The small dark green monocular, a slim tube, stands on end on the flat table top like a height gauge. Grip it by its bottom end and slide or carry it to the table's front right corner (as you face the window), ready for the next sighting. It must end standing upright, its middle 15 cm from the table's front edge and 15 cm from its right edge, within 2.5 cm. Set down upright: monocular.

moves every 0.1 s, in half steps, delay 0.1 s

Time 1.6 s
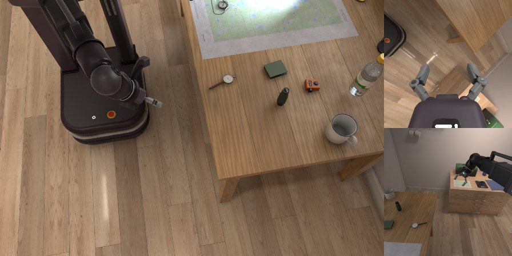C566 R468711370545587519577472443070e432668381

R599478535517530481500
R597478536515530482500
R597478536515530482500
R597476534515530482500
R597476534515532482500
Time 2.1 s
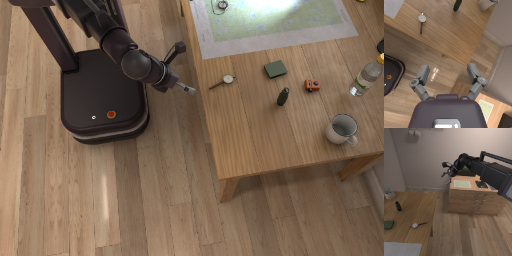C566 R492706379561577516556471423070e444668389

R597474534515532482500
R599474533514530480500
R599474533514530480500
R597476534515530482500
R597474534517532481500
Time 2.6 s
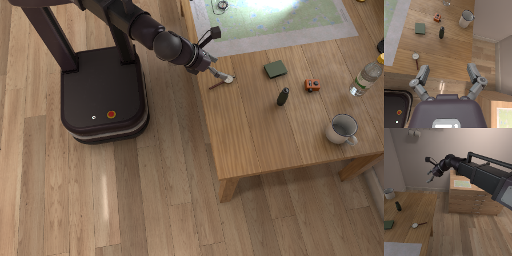C566 R519700388576564506527477407070e461668400

R596474532517532481500
R596474532515530482500
R597476534515530482500
R597476534515530482500
R597476534515532482500
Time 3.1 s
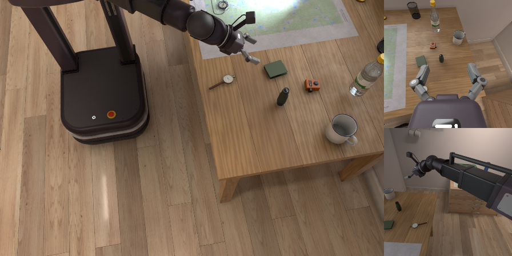C566 R548693399586550490494491401070e484668416

R584480528512528485500
R563484522509520488500
R536488513506512492500
R515494505
hold
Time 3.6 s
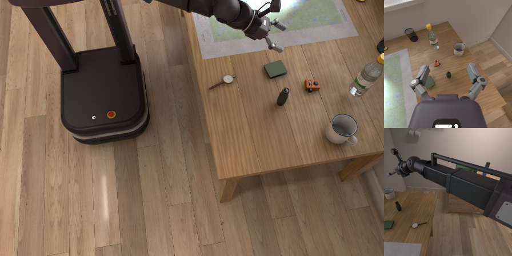C566 R562690404588544480477500403070e497668424

hold
hold
R500504500
R500512500e499512498
R500520500e499520498
R499528498e499528498
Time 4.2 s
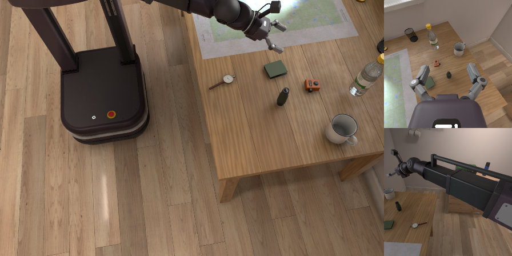C566 R562691404588544480477500403070e497669425

R499536498e499536498
R500542500e502540499
R500548500e502542499
R500556500e504544499
R500556500e504544499
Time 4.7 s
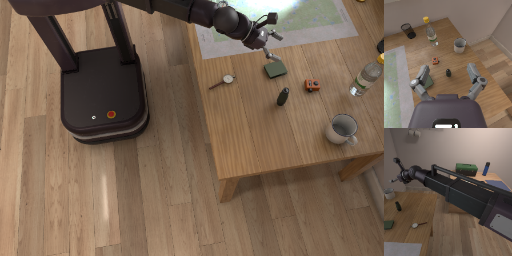C566 R562704404587545480477500403070e497682424

R500554500e502544499
R500550500e502544499
R500550500e502544499
R500550500e502544499
R500550500e502544499
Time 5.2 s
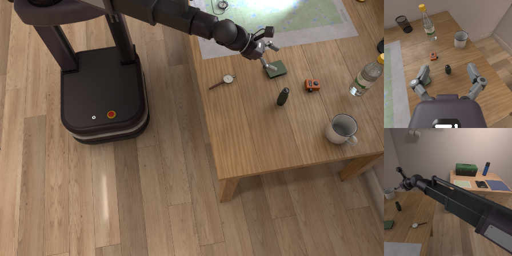C566 R562716404587545480477500403070e497694424

R500550500e502544499
R500550500e501544497
R500550500e501544497
R499552498e501544497
R499552498e501544497
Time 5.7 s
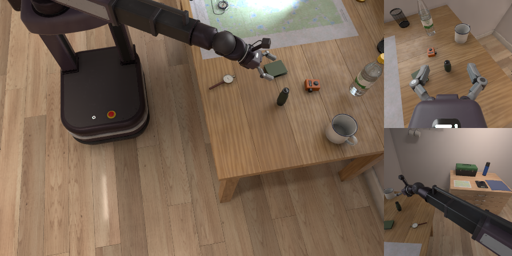C566 R562728404587545480477500403070e497704424

R500552500e502544499
R500550500e500544500
R500550500e500544500
R500550500e500544500
R500548500e500544500
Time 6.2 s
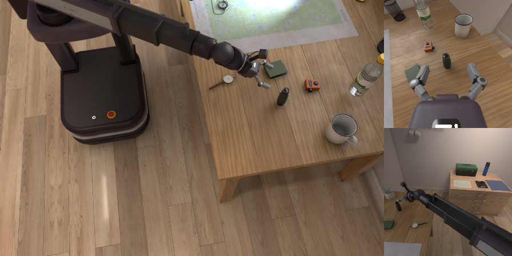C566 R562740404587545480477500403070e497717424

R500550500e500544500
R500552500e502544499
R500552500e502544499
R500548500e500544500
R500548500e500544500
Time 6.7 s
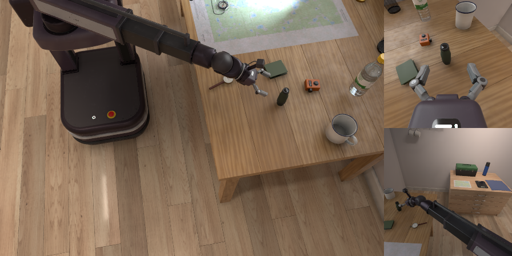C566 R562753404587545480477500403070e497729424

R500550500e499544498
R500550500e501544497
R499548498e499544498
R499540498e497544499
R500532500e498536501
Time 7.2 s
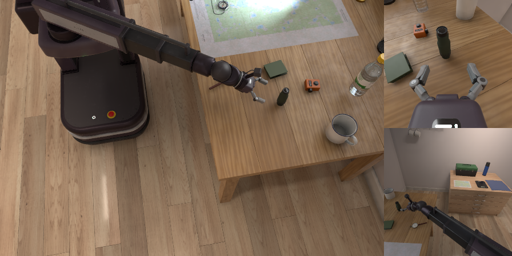C566 R562765404587545480477500403070e497742424

R500522500e500524500
R500512500e500512500
hold
hold
R502500499501500502500
R515514499503500509500
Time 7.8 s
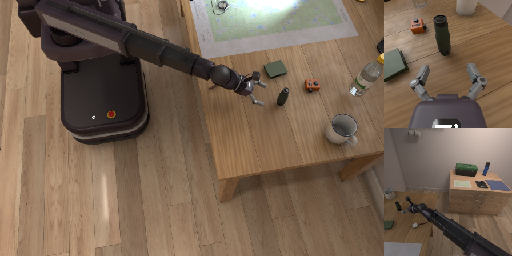C566 R562769404588544480477500403070e497748424

R532526500504500518500
R550528497505500520500
R557526495504500518500
R553522494503500516500
R543518496503500514500
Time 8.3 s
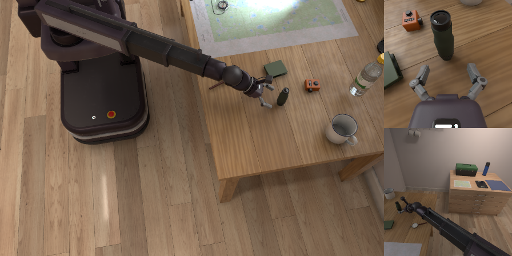C566 R574775403580556481477500403070e513748422

R530512496503500509500
R518508496502500506500
R508504499
hold
R500500500
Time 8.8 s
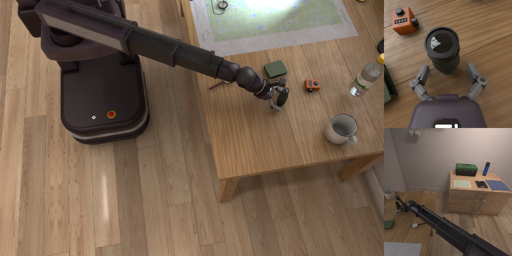C566 R580778402577562482477500403070e519748421

R499500498500500500500
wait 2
R500500500500500500460
R500500500500500500460
R500500500500500500460
R500498500500500500460
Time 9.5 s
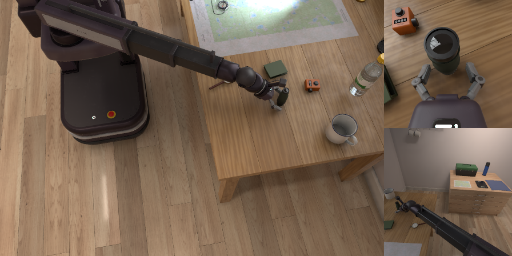C566 R580778402577562482477500403061e519748421

R500498500500500500460
R500498500500500500464
hold
hold
R502496499499500496500
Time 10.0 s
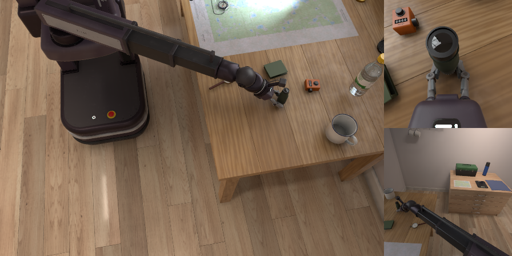C566 R579778402577562482477500403029e519748421

R502486499499500490500
R500480500498500488500
R500480500497500486500
R500486500497500491500
hold
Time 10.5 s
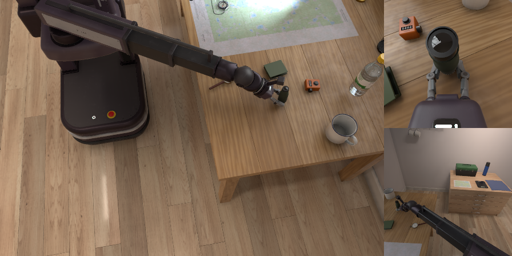C566 R580774402581555481477500403029e517748421

R500496500
hold
hold
R485500486500502500500
R468500469500504500500
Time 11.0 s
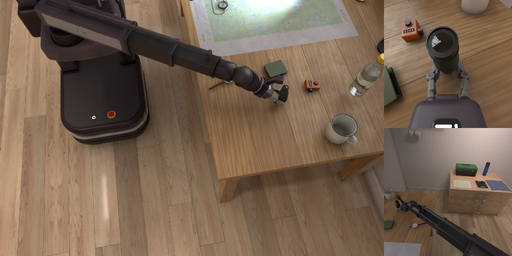C566 R580774402582554481477500403029e516747421

R449498452501508497500
R439500441500510500500
R433500437500512500500
R431500435500512500500
R431500435500510500500
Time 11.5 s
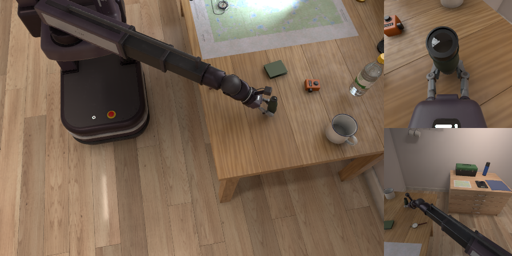C566 R564774388580553474469500405029e501747411

R433500437500510500500
R442504442501510502500
R451508451501508504500
R465512466503506508500
R475514477503504509500
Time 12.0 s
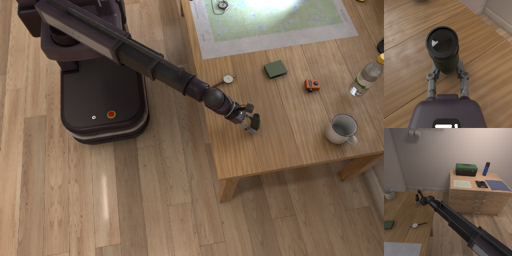C566 R550774373578555469462501408029e491748402

R485512486503504509500
R492510494503502508500
R497506499502500506500
R499504498501500504500
R500502500501500504500
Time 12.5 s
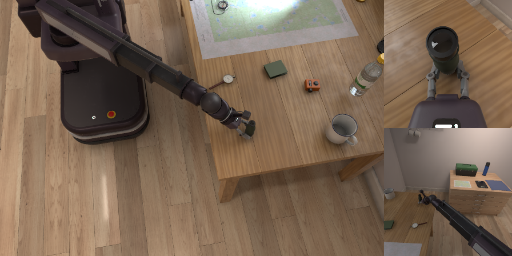C566 R546778370573561468460500408029e489748399

hold
hold
hold
R500500500500500500540
hold
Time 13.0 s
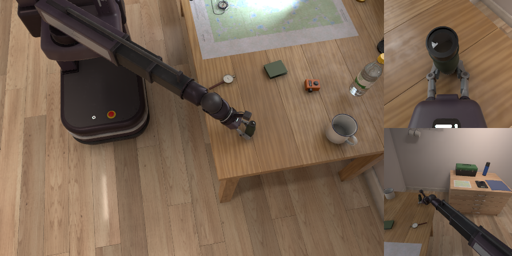C566 R546778370572562469460500408029e490747399

hold
hold
hold
hold
hold
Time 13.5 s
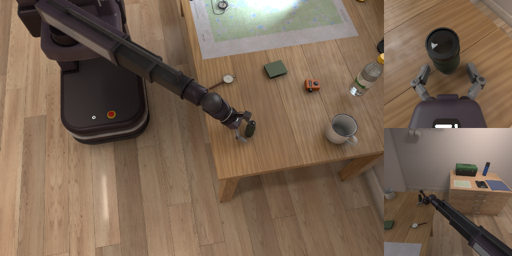C566 R546778370572562469460500408069e490747399

hold
R491496503499500496500
R474490511497500492500
R450484522494500489500
R432476530492500484500
